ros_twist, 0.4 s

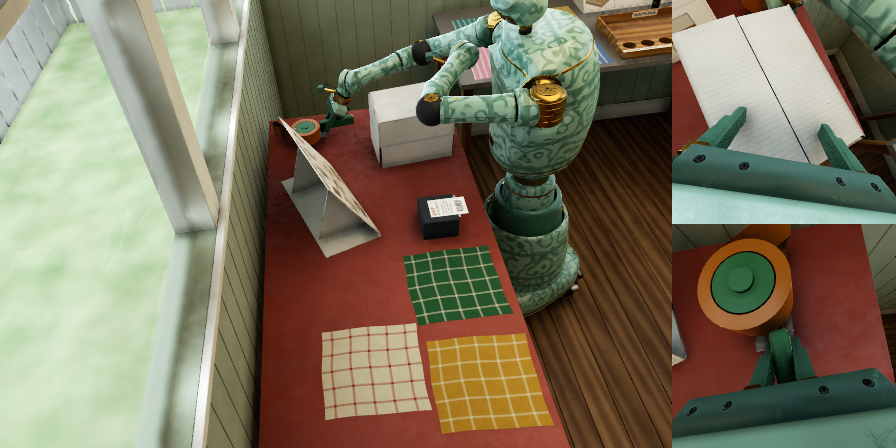R 726 -244 43, 54 7 -84, 15 -99 1, 22. L 352 -121 216, 50 -29 -81, -50 -86 0, 100. Base. Camera 595 1641 1353, 6 -72 -70, -99 3 -11

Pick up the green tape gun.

right_twist: {linear: {x: -0.006, y: -0.010, z: 0.111}, angular: {x: 0.00, y: 0.00, z: 0.00}}
right_gripper: {position: 0.012}
left_twist: {linear: {x: 0.000, y: 0.000, z: 0.000}, angular: {x: 0.00, y: 0.00, z: 0.00}}
left_gripper: {position: 0.100}
cmd_vel: {linear: {x: 0.000, y: 0.000}, angular: {z: 0.000}}
